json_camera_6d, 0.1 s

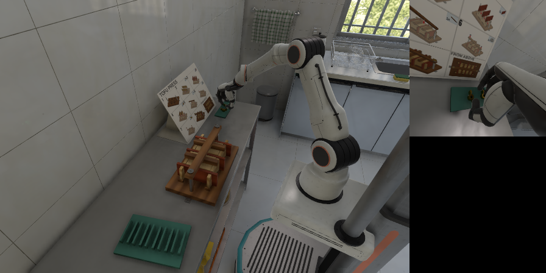R 123 -185 1444, 0 78 63, -56 -52 64, 15, tips 24 41 155, 25 92 156, 9 62 105, -14 57 94, -30 56 85. Base. Camera 799, 0 -78 -63
{"arm": {"position": [0.123, -0.185, 1.444], "rotation": [-0.828, 0.352, -0.437, -0.561, -0.519, 0.645], "gripper": 0.015, "thumb": [0.024, 0.041, 0.155], "index": [0.025, 0.092, 0.156], "middle": [0.009, 0.062, 0.105], "ring": [-0.014, 0.057, 0.094], "little": [-0.030, 0.056, 0.085]}, "base": [0.000, 0.000, 0.000]}

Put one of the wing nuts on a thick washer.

{"arm": {"position": [0.121, -0.180, 1.445], "rotation": [-0.837, 0.343, -0.426, -0.547, -0.524, 0.653], "gripper": 0.015, "thumb": [0.024, 0.041, 0.154], "index": [0.024, 0.091, 0.156], "middle": [0.009, 0.062, 0.106], "ring": [-0.014, 0.057, 0.094], "little": [-0.030, 0.055, 0.084]}, "base": [0.000, 0.000, 0.000]}
